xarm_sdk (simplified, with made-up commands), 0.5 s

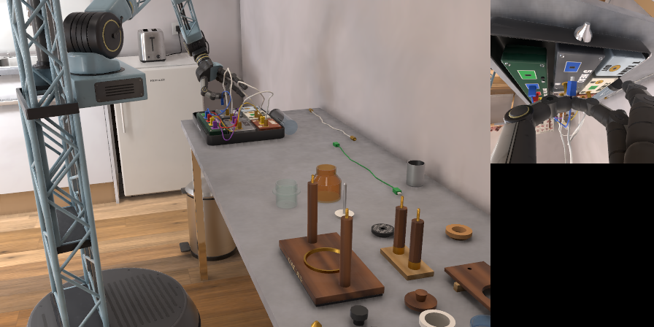R 627 383 111, 12 -69 -71, 98 -1 18, 0, tips 0 -12 159, 30 97 175, 0 6 162, -30 97 175. Base. Camera -250 -1659 599, 41 85 -33, 90 -44 -3
arm.set_servo_cartesian([627.2, 382.8, 110.8, 166.1, 42.9, 79.8])
arm.set_gripper_position(0)
arm.move_thumb(0.0, -11.9, 158.8)
arm.move_index(30.3, 97.1, 175.2)
arm.move_middle(0.0, 6.2, 161.5)
arm.move_ring(-30.3, 97.2, 174.8)
base.move(0.0, 0.0, 0.0)

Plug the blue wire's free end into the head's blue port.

arm.set_servo_cartesian([631.1, 383.7, 89.9, 167.5, 43.2, 80.7])
arm.move_thumb(0.0, -6.9, 155.8)
arm.move_index(30.3, 97.5, 175.0)
arm.move_middle(0.0, -1.9, 156.5)
arm.move_ring(-30.3, 96.9, 175.4)
base.move(0.1, 0.0, 0.0)
